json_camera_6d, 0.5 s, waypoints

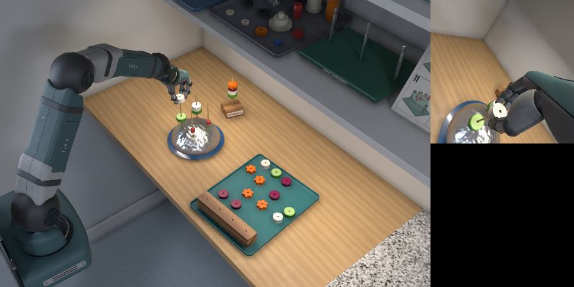R -119 -155 1756, 2 70 71, 52 -61 60, 23, tips 15 28 125, 21 66 125, 4 65 125. Camera 1316, -1 -72 -70
{"arm": {"position": [-0.119, -0.155, 1.756], "rotation": [-0.856, -0.357, 0.374, 0.517, -0.614, 0.597], "gripper": 0.023, "thumb": [0.015, 0.028, 0.125], "index": [0.021, 0.066, 0.125], "middle": [0.004, 0.065, 0.125]}}

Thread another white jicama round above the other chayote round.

{"arm": {"position": [-0.118, -0.117, 1.797], "rotation": [-0.847, -0.364, 0.387, 0.531, -0.606, 0.592], "gripper": 0.007, "thumb": [0.015, 0.034, 0.123], "index": [0.021, 0.062, 0.124], "middle": [0.004, 0.062, 0.124]}}
